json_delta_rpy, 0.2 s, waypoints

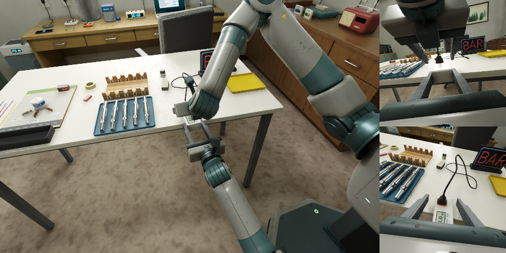R 463 -603 60, -3 -79 -62, -100 3 0, 90. L 457 -539 19, -3 -100 -3, -100 3 0, 59. Camera 646 20 558, -22 -70 -68, -94 33 -4

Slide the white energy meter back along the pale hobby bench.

{"right": {"position": {"x": -3.5, "y": 1.9, "z": -2.0}, "rotation": {"roll": 3.0, "pitch": 0.2, "yaw": 0.0}}, "left": {"position": {"x": 0.7, "y": -0.3, "z": -0.8}, "rotation": {"roll": -0.5, "pitch": -0.1, "yaw": 0.0}, "grip": 0.39}}
